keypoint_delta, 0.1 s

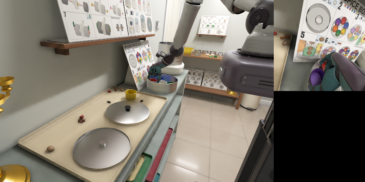R 121 328 946, -14 99 -10, -57 0 82, 49, tips 15 3 124, 15 90 126, 6 44 73, -10 40 64, -21 39 58. Base. Camera 400, 2 40 92, 100 -4 0

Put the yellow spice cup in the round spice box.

R474467469510502512515502504t500500500i500501500m500500500r500500502l500500502 B500500500
